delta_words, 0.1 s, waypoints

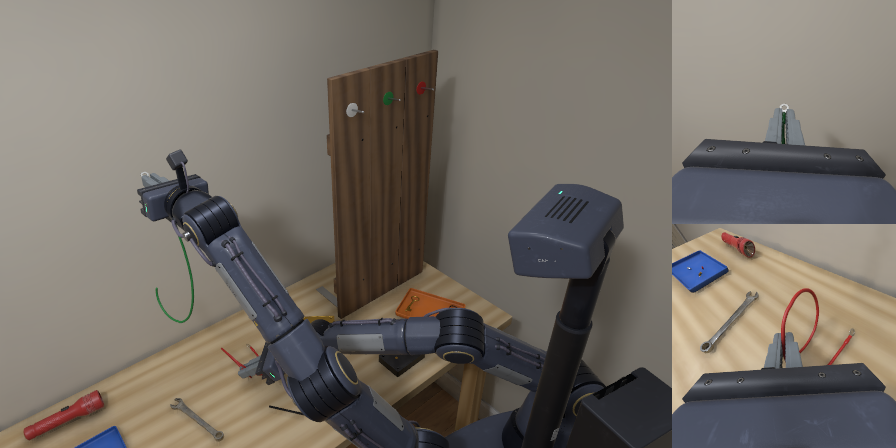R -252 949 833, -81 57 11, 13 0 99, 4. L -365 438 850, -67 3 74, 74 10 66, 5. Base. Camera 1760, -2 54 84, 100 4 0

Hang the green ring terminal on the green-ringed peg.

R right 0 tipnear 1 close 4 L right 1 up 24 near 3 tipaway 1 tipleft 2 close 5 B500500500
